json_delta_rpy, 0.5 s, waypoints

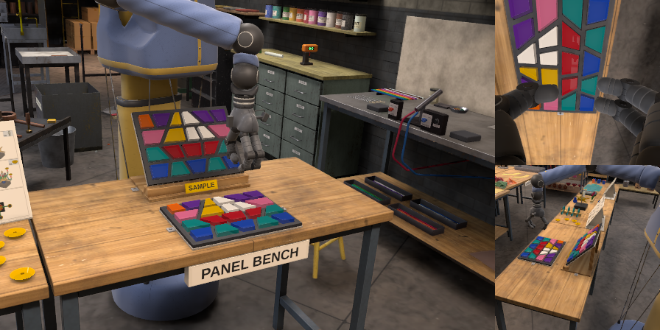R 908 -352 193, 2 -1 -100, 97 -24 2, 48, tips 0 -36 159, 15 35 160, -15 34 161. Base. Camera 1917 -1290 693, -68 65 -34, 68 74 6

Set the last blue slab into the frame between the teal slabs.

{"done": true}
